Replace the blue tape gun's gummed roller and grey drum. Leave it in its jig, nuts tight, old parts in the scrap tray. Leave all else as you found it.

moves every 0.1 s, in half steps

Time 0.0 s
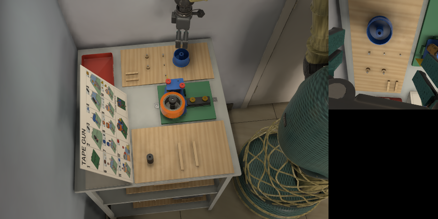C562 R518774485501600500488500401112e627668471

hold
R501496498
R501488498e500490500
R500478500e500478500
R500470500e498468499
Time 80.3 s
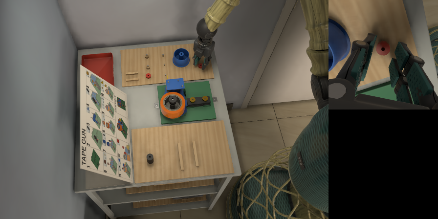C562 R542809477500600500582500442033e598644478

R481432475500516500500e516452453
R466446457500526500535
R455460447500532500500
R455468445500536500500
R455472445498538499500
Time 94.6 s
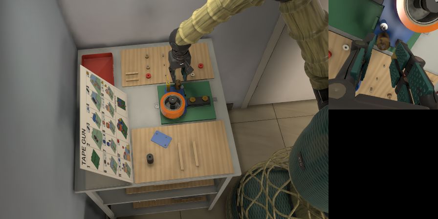C562 R513788444500600500403500477035e567629406

R498532499
R498540499
R500540500
R500536500
R503528499
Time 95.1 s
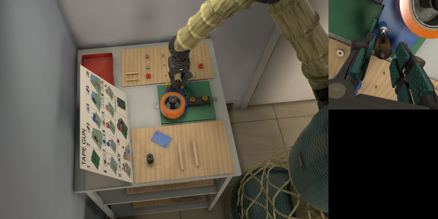C562 R513798444500600500403500477035e561635410

R501516498
R501508498
R500504500
hold
hold
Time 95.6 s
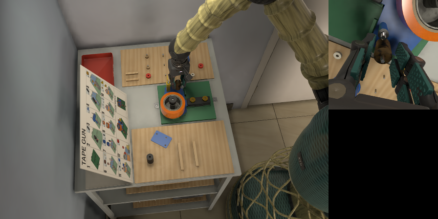C562 R513801444500600500403500477035e559636412

R501500498500500500480
hold
hold
hold
hold
hold
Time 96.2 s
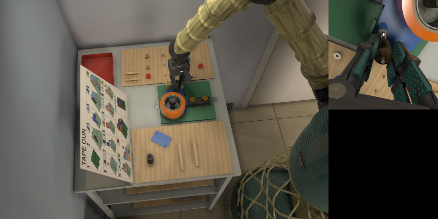C562 R513801444500600500403500477025e559636412

R500484500
R500466500
R501444498
R501426498
R500418500
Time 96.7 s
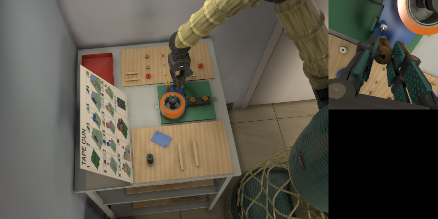C562 R513790444500600500403500477025e566630407

R496422501500498500500
R476440502500492500500e529480489
R454466505501484498500e501500504
R426490513501476498500e473520518
R404506516500470500500
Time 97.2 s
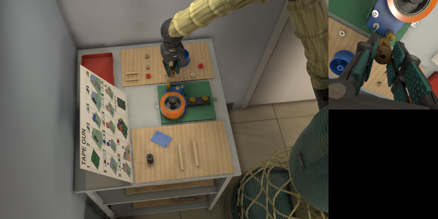C562 R503776445501600500406501466025e570627405

R396510515499466502500
R396510515499464502500
R398508514501464503500
R396510513501464503500
R396510513499466502500
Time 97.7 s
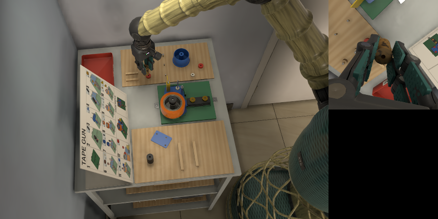C562 R475779450501600500422501437024e556640415

R396510515499466502500
R395510517501464503500
R396514515501464503500
R401526513499466502500
R405538512499468502500
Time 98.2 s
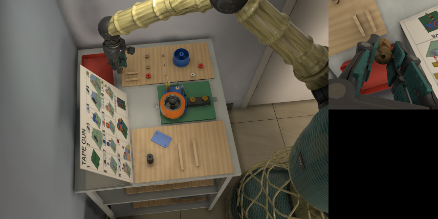C562 R446783454501600500447501415024e541658424

R416554512501472503500
R431562510501476503500
R449560506499482504500
R467554504499488504500
R485552501
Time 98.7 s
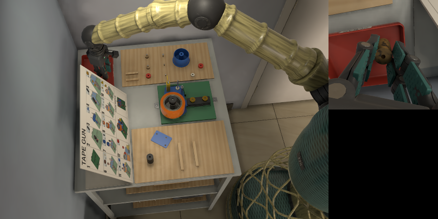C562 R429799457501600500465500406024e529680429

R496550499
R499538497
R501524498
R501510498
R501504498500498500511
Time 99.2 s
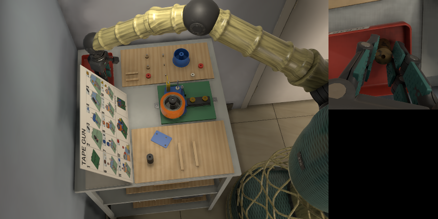C562 R428808458500600500466500406024e527686430

R501502498
hold
hold
hold
hold
R501484498
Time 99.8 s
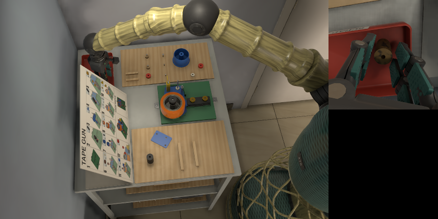C562 R428809457500600500466500406036e527686430

R501466498
R503442497
R504422493502502501500
R506406487
R510398482500502500500
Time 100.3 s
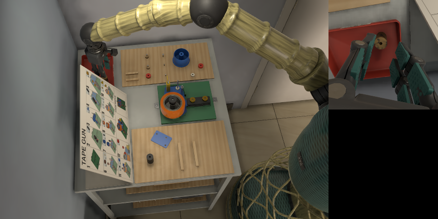C562 R429789456500600500465500406036e531676428

R513394481500504500500
R513396479
R514402471499504497500
R519412464499506497500
R525434458501506498500
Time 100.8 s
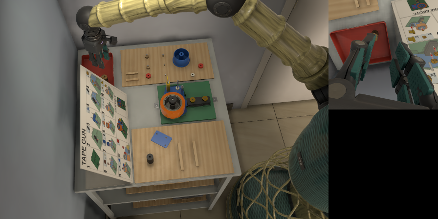C562 R433764448500600500461500408036e540659422

R527458450500506500500
R534492436500510500500
R543520422501512498500
R548532415501512498500
R548534413498512499500
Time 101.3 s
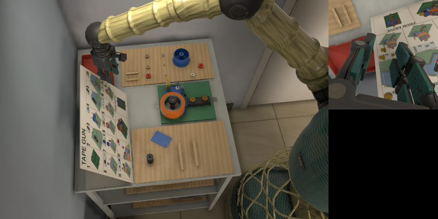C562 R444765428500600501452500412036e547648410

R549534411498512499500
R548536415500512500500
R547536412500512500500
R548536413499512497500
R550536414499514497500
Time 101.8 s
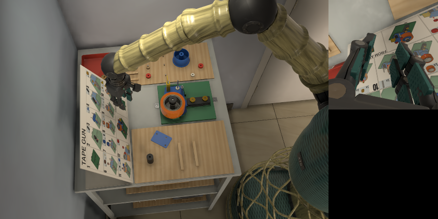C562 R457776405500600500442500418036e551643393

R548536415500514500500
R548536415500512500500
R548536413498512499500
R548536415498512499500
R548536415500512500500
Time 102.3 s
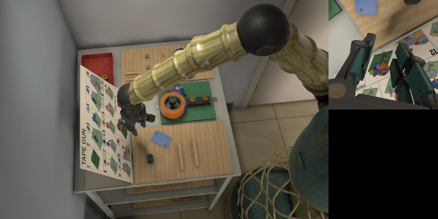C562 R469785384500600500434500425036e554641376

R548536415500512500500
R545534416498512499500
R541530429498510499500
R531524445500508500500
R521516463500506500500
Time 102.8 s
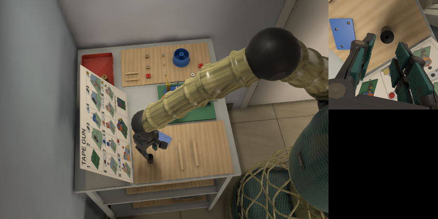C562 R481794362500600501426500433036e558643360

R512510477e499500502
R505504491e496498513
R503502499e497500508
Re499500504
hold
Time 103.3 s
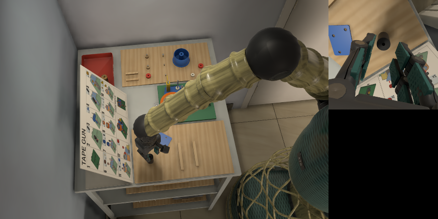C562 R482795360500600501425500433036e557643360

R500500500
R499508502
R500518500498500499500
R499530497
R498538499
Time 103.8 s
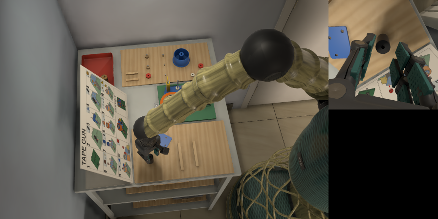C562 R482800360500600500425500433036e555645361

R500540500
R500536500
R501526498
R500518500
R500508500
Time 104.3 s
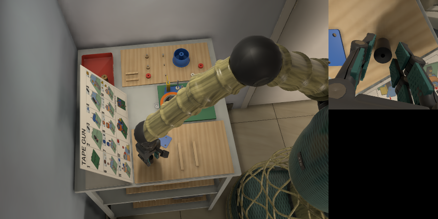C562 R482808360500600500425500433036e550650361

R500502500
R501500498500500500480
hold
R500500500
hold
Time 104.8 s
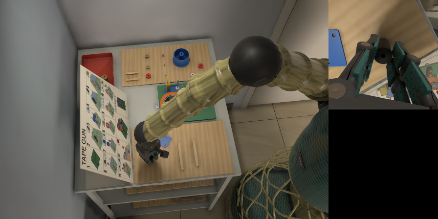C562 R482808360500600500425500433024e550650361

hold
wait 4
R499502502
hold
hold
R500486500
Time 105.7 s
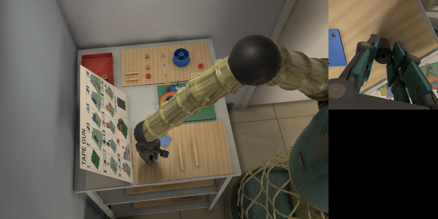C562 R482808360500600499425500433024e549650361

R501470503
R505448510502502501500
R510434527500506500500
R519438555500510500500
R528452579501512498500
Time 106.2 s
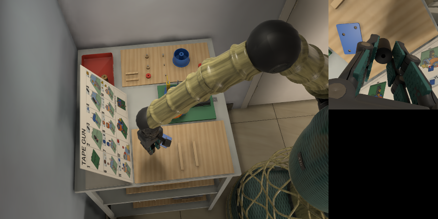C562 R485793369499600500422500437024e558641364

R532458593501514498500
R531458595501516498500
R533458596500516500500
R534460594500516500500
R533464596501516498500
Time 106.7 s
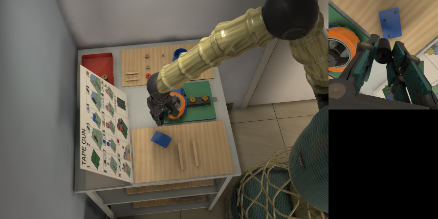C562 R494782395499600499413499450024e566631378

R532470598501516498500
R534478598503516499500
R534484600503516499500
R534492600500516500500
R533498602500516500500
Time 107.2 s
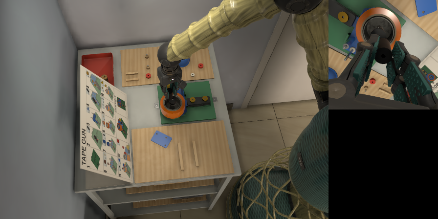C562 R503778422500600499407499464024e572625393

R535502603503516499500
R533502596503516499500
R527502581503514499500
R524502567502512501500
R516502548502508501500
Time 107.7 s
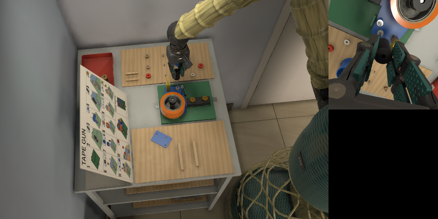C562 R511779445500600499403500476024e574625406

R510502527
R502500511501502498500
hold
hold
hold
hold
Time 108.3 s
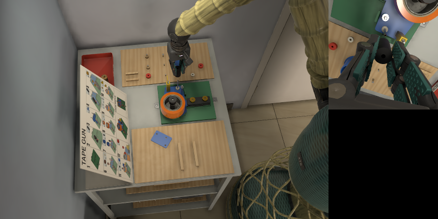C562 R512779447501600500403501477024e573625408

hold
hold
R501498496
hold
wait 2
R500500500
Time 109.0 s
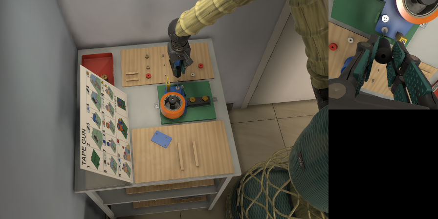C562 R512779447501600500403501477024e574625407

R501504498
R502512494
R501516490
R500518487
R501514490
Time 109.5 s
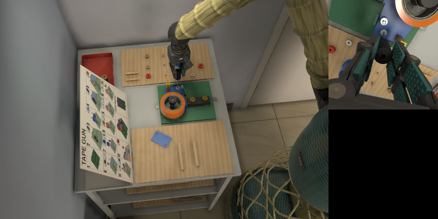C562 R512782445501600500403501477024e572626407

R503510492499500502500
R502508494
R501508496
R501510498
R500510500
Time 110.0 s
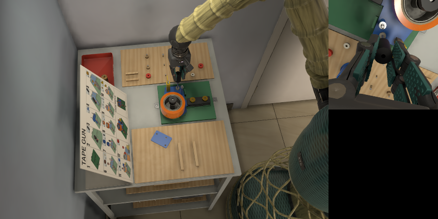C562 R512785444500600499403500477024e570627409

R500510500
R500510500
hold
R501502498
R501500498502500501500
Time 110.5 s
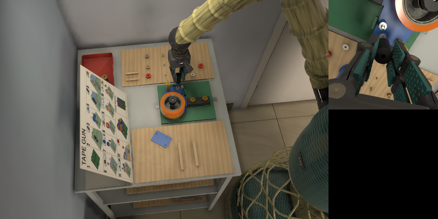C562 R512787444500600499403500477024e569628409

hold
hold
R500508500
R500520500
R500532500
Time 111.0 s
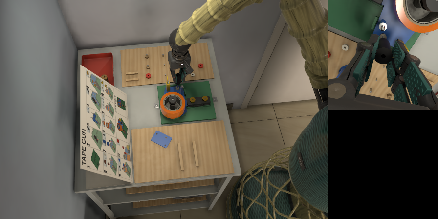C562 R512788444500600500403500477024e567629409

R500540500
R500542500
R498540499
R498528499
R498518499
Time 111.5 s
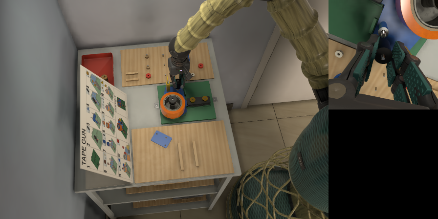C562 R513799444500600500403500477024e561635413

R498510499
R498506499500500500511
hold
hold
hold
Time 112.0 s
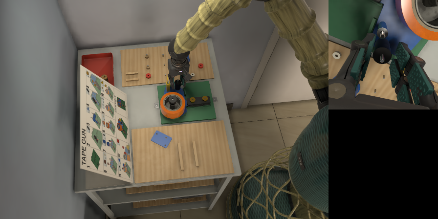C562 R512801444500600500403500477036e560636414

hold
hold
R501486498
R501472498
R503454499
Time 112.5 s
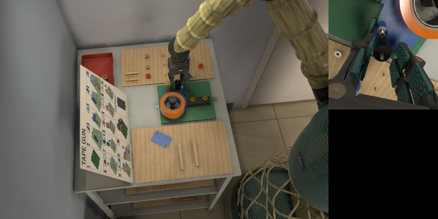C562 R512798444500600500403500477036e562634413

R504444501
R513456513
R526478530500500500495
R541506548
R550528559
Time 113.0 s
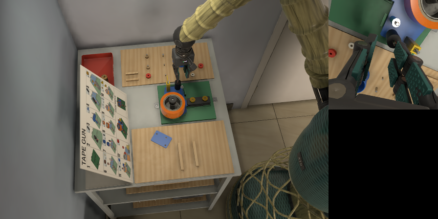C562 R518790450500600500403500477031e570629415

R552546558
R549554555
R540550543
R533540534
R522526522
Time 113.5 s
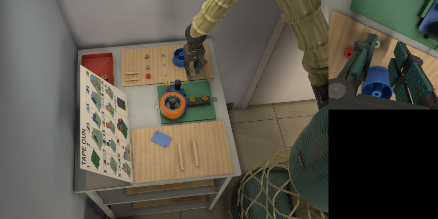C562 R530803463500600499403500477031e568635433

R514514513
R508506507
hold
hold
R499498497
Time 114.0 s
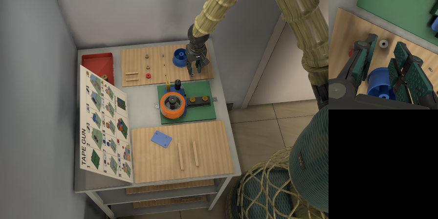C562 R532805466500600500403500477031e568636435

hold
hold
R499514497
R499530497
R498540499
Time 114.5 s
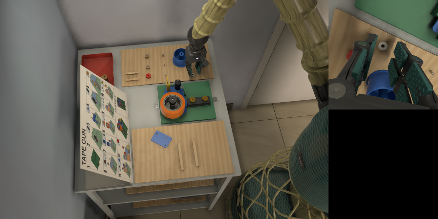C562 R532808465500600500403500477031e566638436

R500544500
R501536498
R501526498
R501512498
R501504498
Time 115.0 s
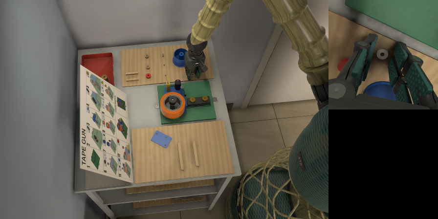C562 R531816465500600500403500477031e561644441

hold
R502500501500500500477
hold
hold
hold
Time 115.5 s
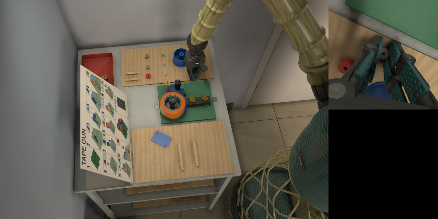C562 R532816465500600500403500477013e561644441

hold
R501500498
hold
hold
R501488498
R499472497
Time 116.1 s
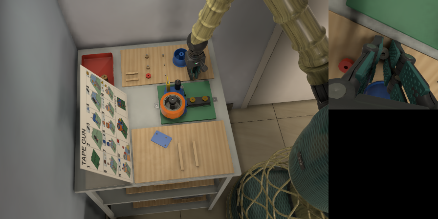C562 R531815465500600500403500477013e561644440

R496448494
R488432485
R474426466
R458430450
R450434443
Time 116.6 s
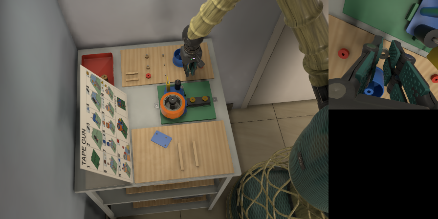C562 R524797457500600500403500477013e568633426

R451444445
R454458449
R462470457
R473484468
R483492482
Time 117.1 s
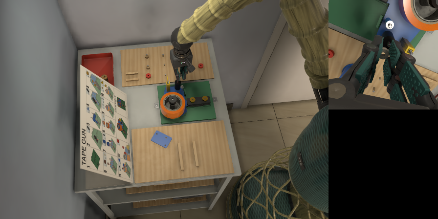C562 R514788446500600500403500477013e568629410

R492496491
hold
hold
R498508499
R497516497
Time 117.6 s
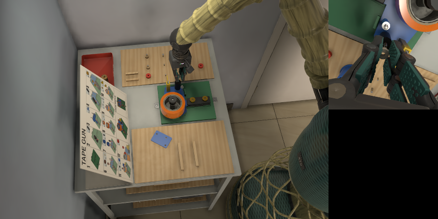C562 R513789445500600500403500477013e568629410

R497518497
R497516497
R497512497
R499508497
R501508498
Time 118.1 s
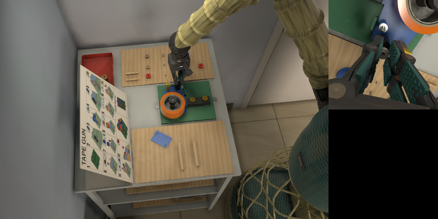C562 R512793444500600500403500477013e565631410

R501508498
R500508500
R500510500
R500512500
R500512500
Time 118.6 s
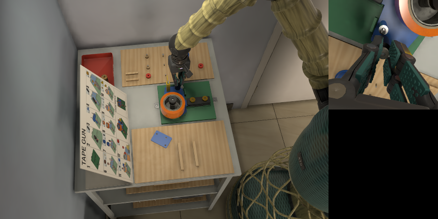C562 R513796444500600500403500477013e563633412

hold
R500500500
hold
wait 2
R500506500
R500510500
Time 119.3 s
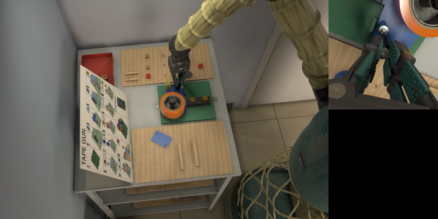C562 R513797444500600500403500477013e562634412

R500510500
R500506500500500500517
hold
hold
hold
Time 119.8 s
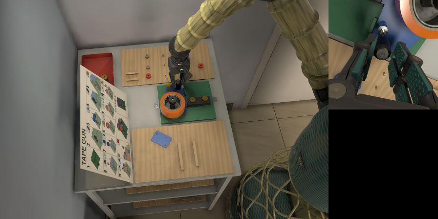C562 R512798444500600500403500477030e561634413

hold
hold
R501486498
R499472497
R497456490500496500500
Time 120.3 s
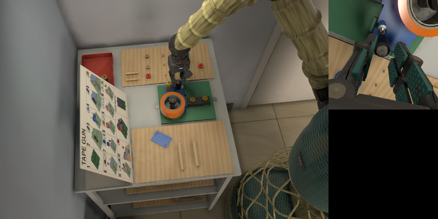C562 R512794444500600500403500477030e563633411

R494448479500492500538e533472477
R486460453500482500500e525478470
R479478430500474500500e512488464
R474492415501468498500e503496459
R473496411500466500500
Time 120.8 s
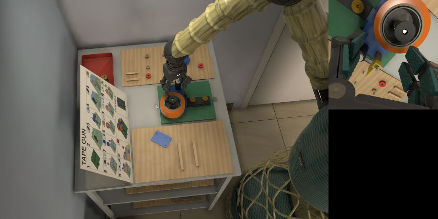C562 R507787427500600500410500456068e568628402

R474498409500466500500
R473498411500466500500
R473500411498466499500
R473504411497466501500
R474518413499466502500
